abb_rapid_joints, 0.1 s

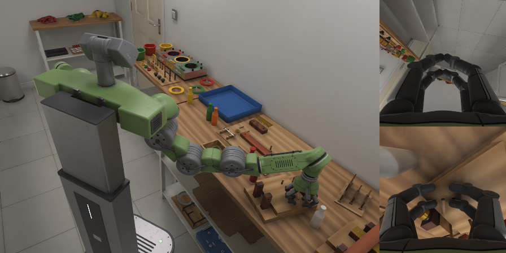R joints 72 44 40 26 56 -143 -118, 266 -757 47, 0 -1 -100, -21 98 -1, 22, tips 18 -19 131, 18 19 130, -18 19 131, -18 -19 131. L joints 65 -21 82 88 79 -139 -24, 357 548 186, 61 35 -71, -74 58 -35, 0, tips 18 8 146, 18 -5 146, -18 -6 146, -18 7 146. Torso joints 589. Base. Camera -607 -662 961, 72 36 -59, 47 -88 4
T_ROB_R: MoveAbsJ [71.8,44.3,40.4,26.1,56.1,-142.6,-118.1], vmax, fine, tool0;
T_ROB_R: g_MoveTo 22.0;
T_ROB_R: Set_thumb [18.5,-19.4,131.1];
T_ROB_R: Set_index [18.4,18.6,130.3];
T_ROB_R: Set_middle [-18.4,19.1,130.9];
T_ROB_R: Set_ring [-18.4,-19.1,130.9];
T_ROB_L: MoveAbsJ [65.0,-20.7,82.2,88.3,78.9,-139.5,-24.3], vmax, fine, tool0;
T_ROB_L: g_MoveTo 0.0;
T_ROB_L: Set_thumb [18.2,8.2,145.9];
T_ROB_L: Set_index [18.4,-4.8,146.2];
T_ROB_L: Set_middle [-18.4,-6.4,145.9];
T_ROB_L: Set_ring [-18.4,6.6,145.8];
Set_torso [588.7];
Set_base [0.0,0.0,0.0];

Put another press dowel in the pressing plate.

T_ROB_R: g_MoveTo 12.0;
T_ROB_R: Set_thumb [18.5,-13.4,131.1];
T_ROB_R: Set_index [18.4,13.6,131.3];
T_ROB_R: Set_middle [-18.4,14.1,130.9];
T_ROB_R: Set_ring [-18.4,-14.1,130.9];
T_ROB_L: Set_thumb [18.2,5.8,144.0];
T_ROB_L: Set_index [18.4,-1.9,144.2];
T_ROB_L: Set_middle [-18.4,-3.5,144.0];
T_ROB_L: Set_ring [-18.4,3.1,144.0];
Set_base [-0.1,0.1,0.0];
